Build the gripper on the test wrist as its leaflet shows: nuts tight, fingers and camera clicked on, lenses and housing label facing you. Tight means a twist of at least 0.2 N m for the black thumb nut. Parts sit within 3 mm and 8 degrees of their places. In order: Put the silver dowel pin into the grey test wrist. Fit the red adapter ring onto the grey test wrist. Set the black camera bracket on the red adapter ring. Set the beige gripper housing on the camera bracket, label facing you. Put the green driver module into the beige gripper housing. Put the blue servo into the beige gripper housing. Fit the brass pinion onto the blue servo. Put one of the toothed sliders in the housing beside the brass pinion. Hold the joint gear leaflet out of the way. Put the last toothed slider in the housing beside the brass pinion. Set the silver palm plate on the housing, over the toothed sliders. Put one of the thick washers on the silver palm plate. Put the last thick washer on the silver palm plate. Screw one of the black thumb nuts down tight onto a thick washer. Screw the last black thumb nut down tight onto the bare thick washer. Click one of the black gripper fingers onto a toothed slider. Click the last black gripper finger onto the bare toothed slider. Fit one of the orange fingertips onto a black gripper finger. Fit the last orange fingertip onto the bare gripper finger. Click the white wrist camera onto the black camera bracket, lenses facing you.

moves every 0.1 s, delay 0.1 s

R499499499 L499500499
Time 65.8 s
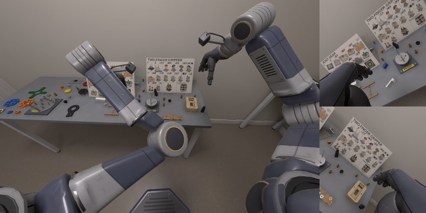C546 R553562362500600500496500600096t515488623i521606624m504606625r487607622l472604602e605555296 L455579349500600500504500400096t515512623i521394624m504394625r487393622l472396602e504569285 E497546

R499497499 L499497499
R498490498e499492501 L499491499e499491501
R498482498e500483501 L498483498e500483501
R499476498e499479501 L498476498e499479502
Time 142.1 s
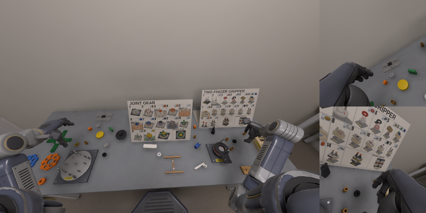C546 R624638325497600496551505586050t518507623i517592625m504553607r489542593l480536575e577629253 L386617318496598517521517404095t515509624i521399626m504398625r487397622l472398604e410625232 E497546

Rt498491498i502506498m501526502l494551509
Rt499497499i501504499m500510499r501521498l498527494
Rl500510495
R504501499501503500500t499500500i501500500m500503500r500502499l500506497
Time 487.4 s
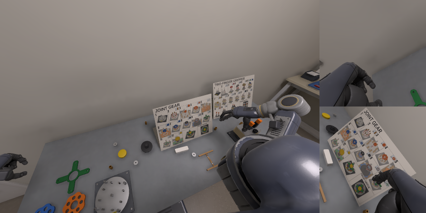C546 R599622335499600501421499561096t515488623i523605625m506606626r490540566l479539560e592616270 L364616280491599515549517415014t515474624i515432625m507457574r490460566l478461559e416627214 E480546

R456524489500482500500e482514489
R456526489500482500500e480515491
R455526490500482500500e478514493
R455526490500482501500e477513494
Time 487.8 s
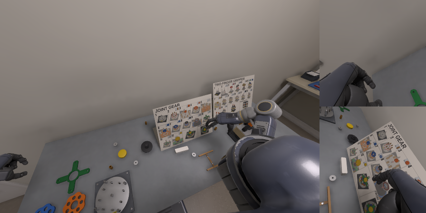C546 R580632331500600500408500538096t515488623i523605625m506606626r490540566l479539560e584622265 L364617280491599515549517415014t515474624i515432625m507457574r490460566l478461559e416628214 E480546

R455526490500481501500
R455526489500481500500
R456526489500482500500
R456526490500482500500
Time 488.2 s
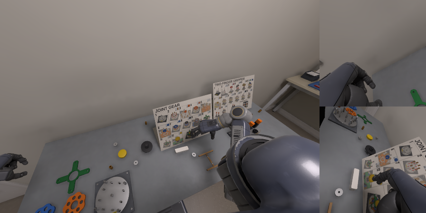C546 R560644327500600500401500510096t515488623i523605625m506606626r490540566l479539560e574628263 L364617280491599515549517415014t515474624i515432625m507457574r490460566l478461559e417628214 E480546

R456526490500482500500
R461527491500484500500
R470530492500488500500e486504494
R481528494500492500500e489503494
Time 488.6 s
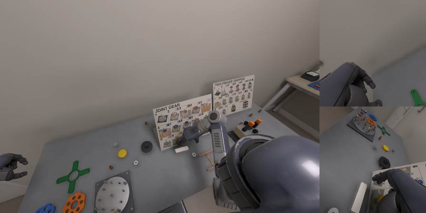C546 R541656323500600500401500483096t515488623i523605625m506606626r490540566l479539560e564632261 L364617280491599515549517415014t515474624i515432625m507457574r490460566l478461559e417628214 E480546

R491523497500496501500
R497516499
hold
hold
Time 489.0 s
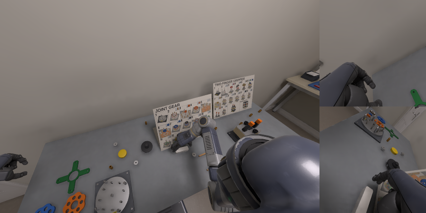C546 R536667321500600500403500476096t515488623i523605625m506606626r490540566l479539560e560633259 L365617280491599515549517415014t515474624i515432625m507457574r490460566l478461559e417628214 E480546

hold
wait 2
R501500499
R502500500
hold
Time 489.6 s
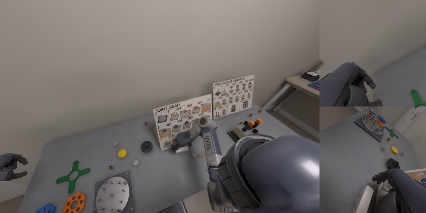C546 R536667322500600500403500476096t515488623i523605625m506606626r490540566l479539560e560633259 L364617280491599515549517415014t515474624i515432625m507457574r490460566l478461559e417627214 E480546

hold
R500500499
R500501499
R501505498
R502510498
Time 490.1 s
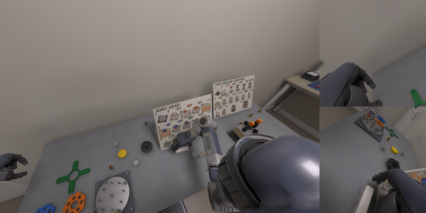C546 R536667322500600500403500476096t515488623i523605625m506606626r490540566l479539560e560633259 L364617280491599515549517415014t515474624i515432625m507457574r490460566l478461559e417628214 E480546

R502512499
R502512499500500499500
R501511499
R500508499
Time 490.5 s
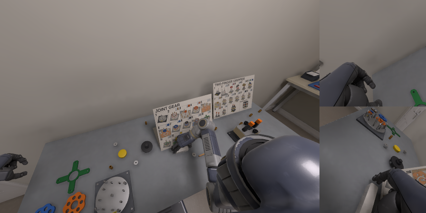C546 R536672321500600500403500476096t515488623i523605625m506606626r490540566l479539560e558633258 L364617280491599515549517415014t515474624i515432625m507457574r490460566l478461559e417628214 E480546

R500504499
hold
hold
Rt500504501i500495501m500496500
Ri500494501m500495500
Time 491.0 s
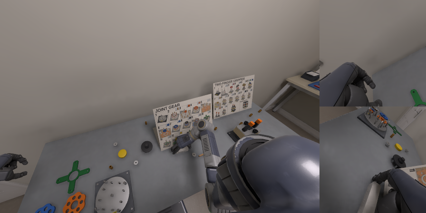C546 R536674321500600500403500476096t515488623i523605625m506606626r490540566l479539560e557633258 L364617280491599515549517415014t515474624i515432625m507457574r490460566l478461559e417628214 E480546

Rt500506501i500496500
Rt500503501i500505499m500495500
Rm500495500
hold
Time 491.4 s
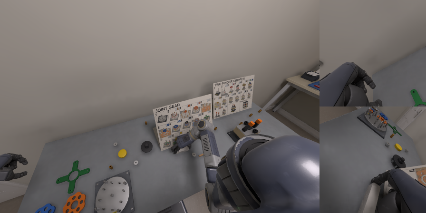C546 R536674321500600500403500476094t514490623i523599626m506601625r490540566l479539560e557633258 L364617280491599515549517415014t515474624i515432625m507457574r490460566l478461559e417628214 E480546

Rm500495500
Rt500501500m500495500
Rt500503501i500501500m500499500
Rt500510502i500497501m500497500r500501498l500500498
Rt500518503i500494502m500494500r500500497l501500497
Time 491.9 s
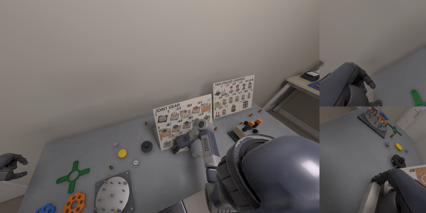C546 R536674321500600500403500476093t515491624i523603625m506596625r490540566l479539560e557633258 L364617280491599515549517415014t515474624i515432625m507457574r490460566l478461559e417628214 E480546

Rt500519503i500493502m500491500
Ri500493502m500489500r500500497l501501497
Rr500500497
Rl501501498
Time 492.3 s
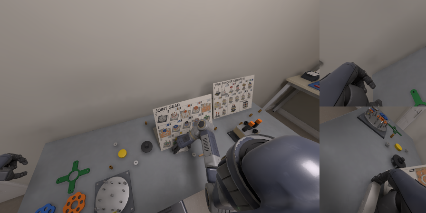C546 R536674321500600500403500476088t515496625i523600626m506597625r490540562l479539556e557633258 L364617280491599515549517415014t515474624i515432625m507457574r490460566l478461559e417628214 E480546

Rr500500497l500500498
hold
R501499499r500501497l500500498
R501494499
R501486500
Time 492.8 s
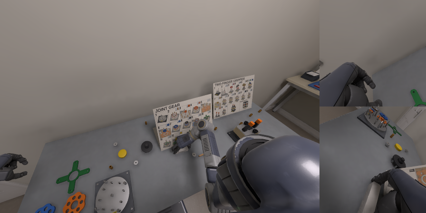C546 R536674321500600500403500476088t515495625i523600626m506597625r490540559l479540553e557633258 L364617280491599515549517415014t515474624i515432625m507457574r490460566l478461559e417628214 E480546

R503474501500501500500r499501498l500501499
R506465503500504500500
R513460507500511500500
R522461512500519500500r500501499l500501499
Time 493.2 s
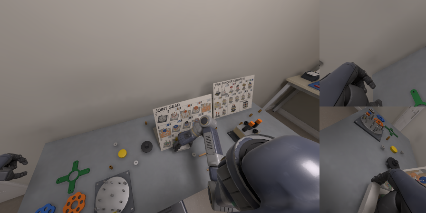C546 R537664322501600500402500478088t515495625i523600626m506597625r490542557l479541552e561632260 L364617280491599515549517415014t515474624i515432625m507457574r490460566l478461559e417628214 E480546

R528469516500524501500e517495505
R531477519500527501500e515495503
R532482520500528500500e511496503
R532483520500528500500e510497503
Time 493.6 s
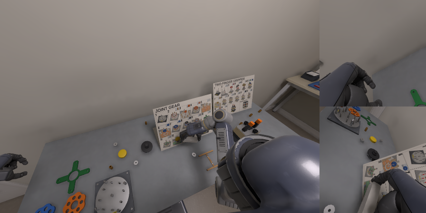C546 R549650329500600500401500513088t515495625i523600626m506597625r490542556l478542551e568630262 L364617280491599515549517415014t515474624i515432625m507457574r490460566l478461559e417628214 E480546

R532483519500528500500e510497503
R532483519500528500500e510496504
R532483520501528499500e510496504
R532484519501528499500
